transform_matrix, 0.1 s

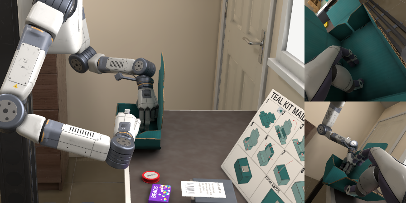R 277 -219 105, 11 79 -60, 9 60 80, 62, tips 15 7 124, 23 84 125, 6 85 126, -10 40 66, -21 39 59. L 356 31 18, 0 -1 -100, -8 100 -1, 40, tips 15 -19 125, 24 -74 125, 6 -75 125, -10 -40 66, -21 -39 59. Base. Camera 240 -1583 720, 9 93 -35, 100 -8 3
right matrix: -0.990 0.086 0.113 0.277 0.142 0.596 0.791 -0.219 0.001 0.799 -0.602 0.105; gripper: 0.062; thumb: 0.015 0.007 0.124; index: 0.023 0.084 0.125; middle: 0.006 0.085 0.126; ring: -0.010 0.040 0.066; little: -0.021 0.039 0.059
left matrix: -0.996 -0.084 0.001 0.356 -0.084 0.996 -0.009 0.031 0.000 -0.009 -1.000 0.018; gripper: 0.040; thumb: 0.015 -0.019 0.125; index: 0.024 -0.074 0.125; middle: 0.006 -0.075 0.125; ring: -0.010 -0.040 0.066; little: -0.021 -0.039 0.059
base: 0.000 0.000 0.000

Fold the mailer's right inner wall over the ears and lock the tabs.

right matrix: -0.997 0.051 0.057 0.288 0.076 0.613 0.787 -0.190 0.005 0.789 -0.615 0.128; gripper: 0.059; thumb: 0.015 0.010 0.125; index: 0.023 0.083 0.125; middle: 0.005 0.085 0.125; ring: -0.010 0.040 0.065; little: -0.021 0.039 0.060
left matrix: -0.997 -0.082 0.000 0.356 -0.082 0.996 -0.019 0.033 0.002 -0.019 -1.000 0.010; gripper: 0.043; thumb: 0.013 -0.017 0.125
